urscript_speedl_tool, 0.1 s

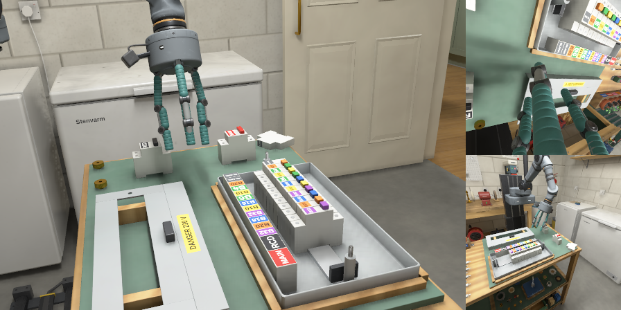R -100 304 781, 12 90 -41, 95 -22 -22, 66. Base. Camera 428, -2 40 92, 100 5 0

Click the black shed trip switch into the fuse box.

speedl(in_tool([0.104, -0.191, -0.084, 0.00, 0.00, 0.00]), a=5)
rq_move(124)
set_base([0.000, 0.000, 0.00])
